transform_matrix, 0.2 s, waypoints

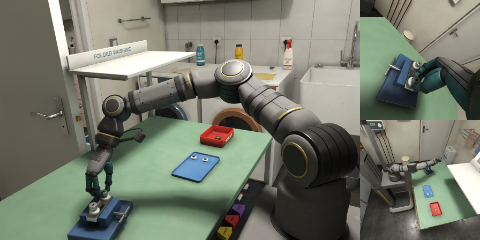R 537 102 84, 0 -1 -100, 3 100 -1, 12, tips 13 26 104, 20 51 105, 5 51 105. Base. Camera 35 534 512, 48 -80 -36, -87 -49 -6
matrix: -0.999 0.035 -0.003 0.537 0.035 0.999 -0.013 0.102 0.003 -0.014 -1.000 0.084; gripper: 0.012; thumb: 0.013 0.026 0.104; index: 0.020 0.051 0.105; middle: 0.005 0.051 0.105
base: 0.000 0.000 0.000

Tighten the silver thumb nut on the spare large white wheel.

matrix: -0.793 0.609 -0.003 0.536 0.609 0.793 -0.005 0.101 -0.001 -0.005 -1.000 0.084; gripper: 0.000; thumb: 0.013 0.037 0.101; index: 0.019 0.047 0.104; middle: 0.005 0.045 0.103
